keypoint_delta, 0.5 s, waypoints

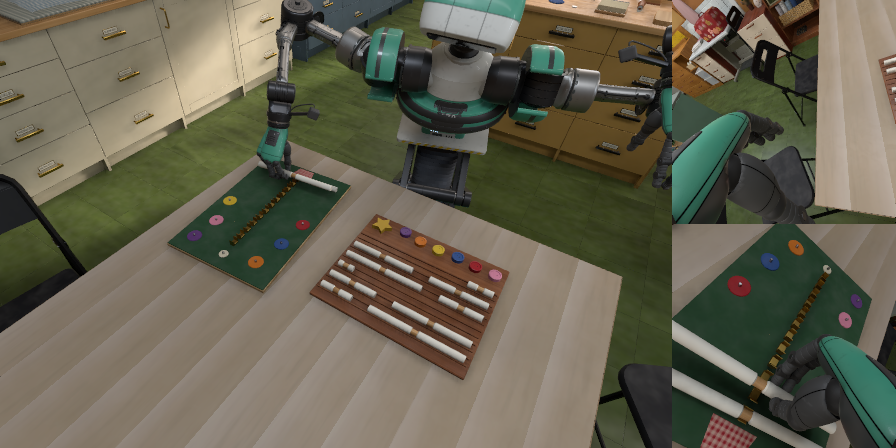R -133 692 915, 16 95 26, -44 30 -84, 10, tips 14 34 125, 24 59 126, 6 59 126, -10 42 56, -22 42 51. L 602 441 626, 0 100 0, 8 0 100, 96, tips 15 12 123, 21 -106 124, 4 -106 125, -13 -107 122, -28 -104 102. Base. Camera 760, 1 70 71, 100 -2 0

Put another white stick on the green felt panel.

R492511515496501494505496511t501516495i498491497m500492497r500500500l501499501 L500500500 B500500500
